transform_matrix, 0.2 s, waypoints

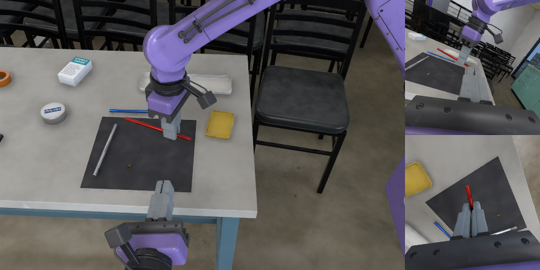R 548 -271 91, 0 0 -100, 30 96 0, 6. L 527 -76 149, 0 -100 0, -97 0 24, 2. Camera 434 296 693, 6 -68 -73, -100 -10 1
right matrix: -0.955 0.295 0.005 0.548 0.295 0.955 0.002 -0.271 -0.004 0.004 -1.000 0.091; gripper: 0.006
left matrix: 0.241 -0.971 -0.001 0.527 -0.002 0.000 -1.000 -0.076 0.971 0.241 -0.002 0.149; gripper: 0.002

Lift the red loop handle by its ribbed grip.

right matrix: -0.982 -0.188 -0.001 0.543 -0.188 0.982 -0.003 -0.285 0.002 -0.003 -1.000 0.109; gripper: 0.000
left gripper: 0.000
